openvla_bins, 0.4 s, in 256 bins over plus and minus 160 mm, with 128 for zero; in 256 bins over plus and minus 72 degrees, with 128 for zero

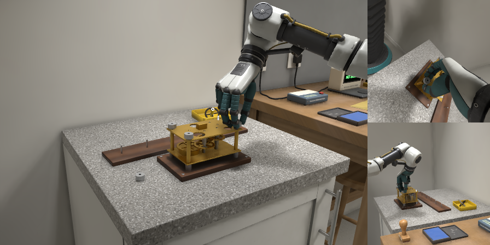R 130 -4 783, -1 94 33, -71 23 -66, 20, tips 15 29 124, 24 64 125, 6 65 126, -10 40 66, -22 39 59. Base. Camera 1227, 0 -95 -32

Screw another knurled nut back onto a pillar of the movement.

127 129 128 128 137 131 0 128 132 127 127 127 127 128 126 127 128 128 128 128 128 128 128 128 128
